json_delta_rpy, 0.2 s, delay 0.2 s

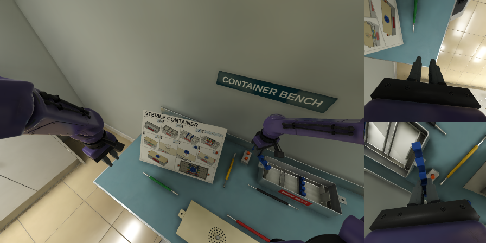R 457 -418 946, 2 -8 -100, -15 99 -9, 13. L 422 249 1043, 0 0 -100, -82 57 0, 22. Base. Camera 131 -7 1537, 69 -6 -72, -9 -100 0

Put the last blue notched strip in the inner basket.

{"right": {"position": {"x": -17.5, "y": -25.5, "z": 0.6}, "rotation": {"roll": 1.1, "pitch": 0.1, "yaw": -8.2}, "grip": 0.00}}
